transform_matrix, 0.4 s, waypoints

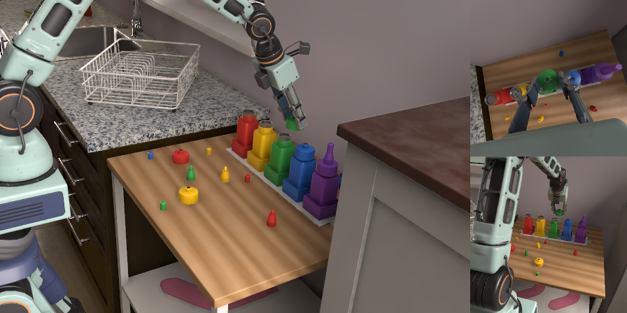R 676 -65 199, 46 0 -89, -1 -100 0, 47. Base. Camera -85 -1015 700, 47 75 -46, 86 -51 5
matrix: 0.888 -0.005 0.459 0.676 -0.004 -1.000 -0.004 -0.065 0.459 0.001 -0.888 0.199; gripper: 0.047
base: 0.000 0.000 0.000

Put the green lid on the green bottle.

matrix: 0.890 -0.004 0.455 0.664 -0.004 -1.000 -0.002 -0.039 0.455 0.000 -0.890 0.179; gripper: 0.045
